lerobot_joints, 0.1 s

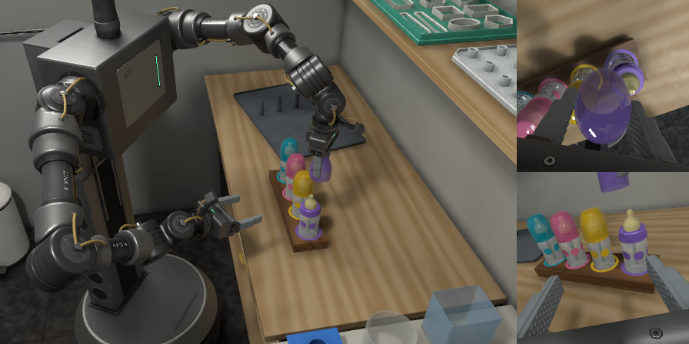R joints 64 56 -112 124 24 -9 -124, 479 -126 966, 54 82 -20, 84 -55 -1, 88. L joints 107 -10 -123 48 -73 37 -36, 635 32 1035, 0 0 -100, -9 -100 0, 54. Torso joints 761. Base. Camera 854 -1061 1855, -27 75 -61, 94 35 1
{"right_j1.pos": 63.8, "right_j2.pos": 56.5, "right_j3.pos": -111.9, "right_j4.pos": 123.9, "right_j5.pos": 23.9, "right_j6.pos": -9.3, "right_j7.pos": -124.1, "right_grip.pos": 80, "left_j1.pos": 107.5, "left_j2.pos": -10.4, "left_j3.pos": -123.0, "left_j4.pos": 48.4, "left_j5.pos": -73.5, "left_j6.pos": 36.7, "left_j7.pos": -35.9, "left_grip.pos": 49, "t1.pos": 760.9, "forward.pos": 0.0, "left.pos": 0.0, "turn_left.pos": 0.0}

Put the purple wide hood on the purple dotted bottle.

{"right_j1.pos": 63.8, "right_j2.pos": 56.2, "right_j3.pos": -111.9, "right_j4.pos": 123.8, "right_j5.pos": 23.9, "right_j6.pos": -9.5, "right_j7.pos": -124.1, "right_grip.pos": 80, "left_j1.pos": 106.5, "left_j2.pos": -15.8, "left_j3.pos": -126.8, "left_j4.pos": 44.9, "left_j5.pos": -70.1, "left_j6.pos": 40.1, "left_j7.pos": -32.3, "left_grip.pos": 46, "t1.pos": 761.5, "forward.pos": 0.0, "left.pos": 0.0, "turn_left.pos": 0.0}
